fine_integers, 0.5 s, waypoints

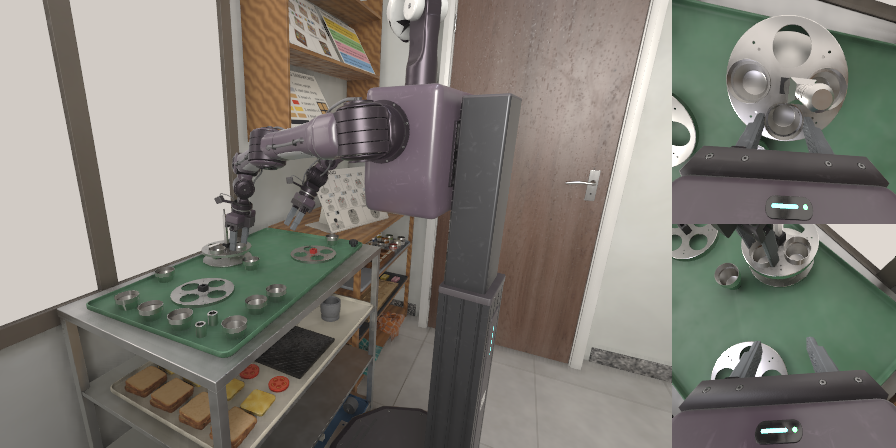R 590 -130 108, 26 46 -85, 87 -49 0, 64. L 661 60 66, 16 5 -99, 27 -96 0, 55. Base. Camera -272 801 464, 55 -79 -27, -82 -58 1
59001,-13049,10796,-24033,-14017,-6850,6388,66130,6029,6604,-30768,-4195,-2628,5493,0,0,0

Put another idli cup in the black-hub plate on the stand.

59010,-13081,10798,-24071,-13910,-6944,6388,66146,6026,7228,-30806,-4171,-2698,6993,-41,30,2
